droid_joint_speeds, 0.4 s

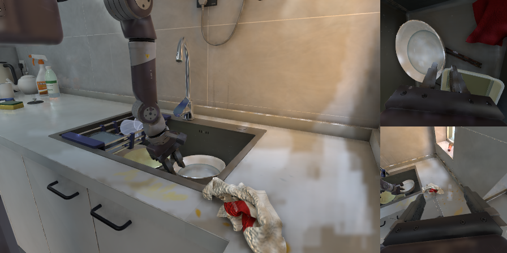R joints -10 3 53 107 113 53 11, 400 40 1150, 33 80 -50, 94 -32 10, 94. L joints 89 66 76 40 155 25 -77, 107 507 735, 18 34 -92, -19 -91 -38, 32. Torso joints 871. Camera 490 -2 1097, -51 80 -33, 84 54 -1

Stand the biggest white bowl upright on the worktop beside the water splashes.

[0.00, 0.00, 0.00, 0.00, 0.00, 0.00, 0.00, 0.00, -0.04, 0.59, -0.53, -0.18, -0.35, -0.14, 0.49, 0.70, 0.000]
